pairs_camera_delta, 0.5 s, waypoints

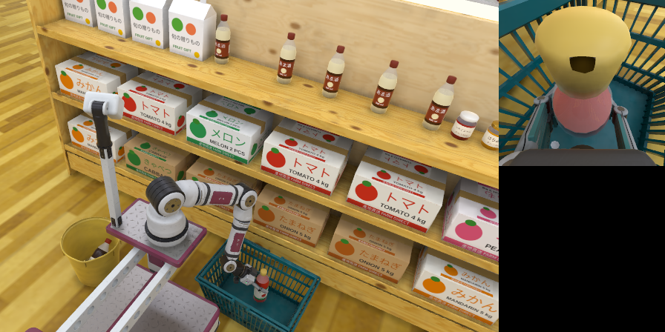R 74 589 1959, 70 55 46, 1 63 -78, 60. Camera 1821, 10 -78 -62

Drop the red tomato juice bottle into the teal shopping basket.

position x=-4 y=+24 z=+19 rotation rx=+0.0 ry=-0.3 rz=+0.3 grip=-2
